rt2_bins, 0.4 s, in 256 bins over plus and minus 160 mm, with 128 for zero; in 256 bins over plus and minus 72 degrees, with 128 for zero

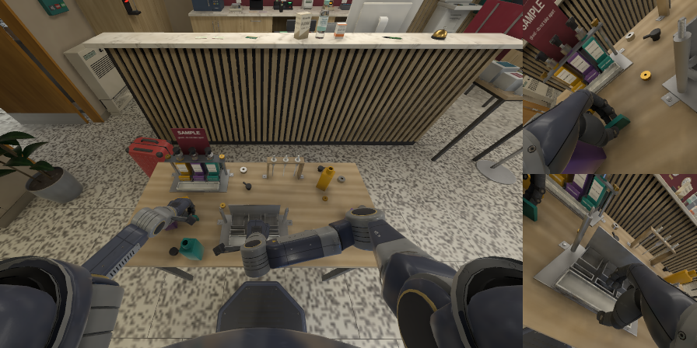R 322 30 56, 0 0 -100, 100 0 0, 53, tips 15 13 125, 24 80 126, 6 80 125, -10 40 66, -21 39 60. L 418 301 38, 0 0 -100, -100 5 0, 9, tips 15 -33 124, 23 -57 125, 6 -56 126, -10 -40 66, -22 -39 60. Base. Head 0 52. Camera 108 1 725, 61 0 -79, 0 -100 0

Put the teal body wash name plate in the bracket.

0 128 127 134 128 128 128 115 128 128 128 128 128 128 128 128 128 128 128 128 128 128 128 128 128 133 128 128 128 255 130 117 125 127 130 127 127 134 126 128 128 126 129 128 126 128 128 128 128 128
